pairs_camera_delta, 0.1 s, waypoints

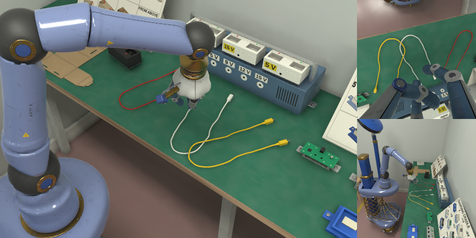R 27 -38 1018, -4 48 88, -16 -87 47, 31, tips 0 28 103, 18 11 147, -18 11 147. Base. Camera 877, -1 -70 -72

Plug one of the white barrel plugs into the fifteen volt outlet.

position x=+28 y=-56 z=+96 rotation rx=+8.7 ry=+13.9 rz=+13.1 grip=+1 thumb thumb_x=+0 thumb_y=+0 thumb_z=+0 index index_x=+0 index_y=+0 index_z=+1 middle middle_x=+0 middle_y=+0 middle_z=+1 | base forward=+0 left=+0 turn_left=+0.0
